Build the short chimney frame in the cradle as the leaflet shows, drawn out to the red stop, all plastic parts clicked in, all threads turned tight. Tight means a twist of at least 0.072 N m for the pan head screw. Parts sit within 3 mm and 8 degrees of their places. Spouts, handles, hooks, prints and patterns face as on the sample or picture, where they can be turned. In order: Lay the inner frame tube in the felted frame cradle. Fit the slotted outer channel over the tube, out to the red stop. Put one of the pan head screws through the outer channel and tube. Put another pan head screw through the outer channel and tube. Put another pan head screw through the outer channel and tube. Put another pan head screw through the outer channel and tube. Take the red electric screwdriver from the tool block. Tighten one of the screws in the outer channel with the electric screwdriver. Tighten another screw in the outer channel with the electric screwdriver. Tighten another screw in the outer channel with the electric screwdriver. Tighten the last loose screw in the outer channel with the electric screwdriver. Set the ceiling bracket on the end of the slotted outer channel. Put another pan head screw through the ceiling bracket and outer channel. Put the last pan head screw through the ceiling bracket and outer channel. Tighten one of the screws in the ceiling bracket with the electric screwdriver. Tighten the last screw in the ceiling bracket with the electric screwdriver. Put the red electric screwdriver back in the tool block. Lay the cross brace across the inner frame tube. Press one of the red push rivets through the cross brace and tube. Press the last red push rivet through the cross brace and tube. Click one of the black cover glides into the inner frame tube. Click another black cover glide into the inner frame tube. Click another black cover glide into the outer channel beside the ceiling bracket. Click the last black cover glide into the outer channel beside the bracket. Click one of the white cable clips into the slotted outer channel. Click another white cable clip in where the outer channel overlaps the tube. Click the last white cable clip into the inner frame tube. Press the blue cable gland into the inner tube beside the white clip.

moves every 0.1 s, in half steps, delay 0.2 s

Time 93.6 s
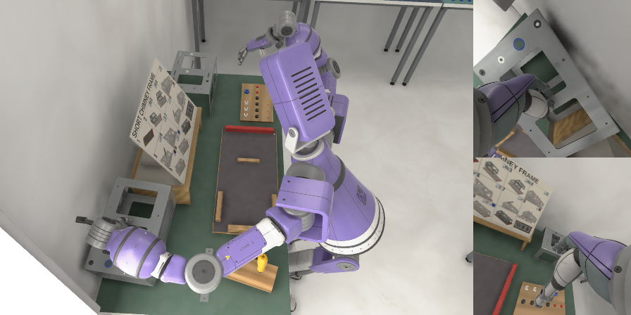C551 R523715543500600500405500531096t515488623i521606624m504606625r487607622e598720540 L418754388515539591506408538000t519440616i526433625m505431625r488428622e484720330

L505468491
L508444481
L515422468496502500500
L520412456
L521408450494500501500t502481487i493530487
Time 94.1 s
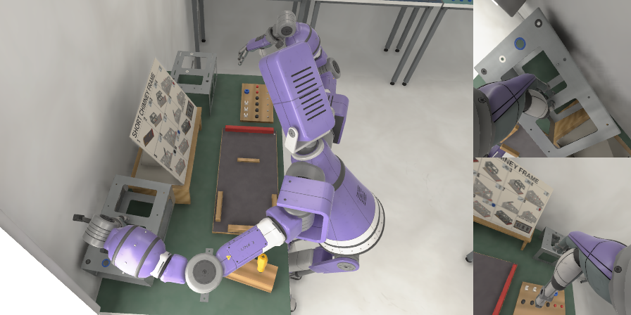C551 R523715543500600500405500531096t515488623i521606624m504606625r487607622e598720540 L419744384515540590506408539000t519440616i527433625m506431625r489428622e484717328

L523406445494500501500
L523408447494502501500
L525410447494502501500i497529487e509458493
Re500500502 L529414453494502499500e511456493
Re500500502 L534410456494502499500e519442490
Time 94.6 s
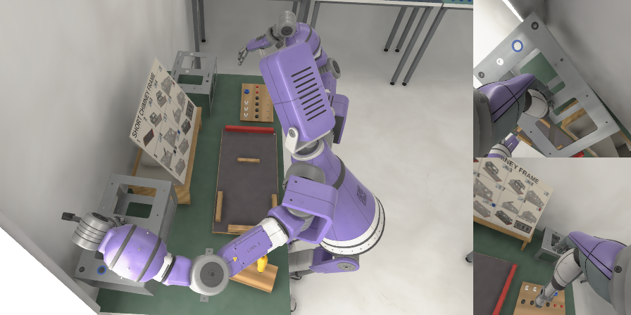C551 R523715543500600500405500531096t515488623i521606624m504606625r487607622e598720540 L425721370516543589507410543000t517440616i522432625m505431625r488429622e487707325

L543414467492502501500t505476480i498527489m500513495r500508498e531424485
L552414477490502501500e546420479
L561428490488502501500e544436481
L565436503490504501500e543450484
L560454516490502499500e535468486
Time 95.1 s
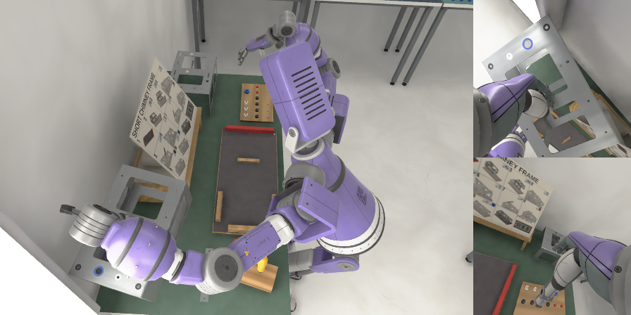C551 R523715543500600500405500531096t515488623i521606624m504606625r487607622e598720540 L437700363518547586508412547000t517439616i523432625m504431625r487428622e496690320

L553462525492502501500e525478489
L545474526492502501500e517488492
L536482522494502501500e514490495
L526486517496502500500t505478482m500514494
L519488512496502500500
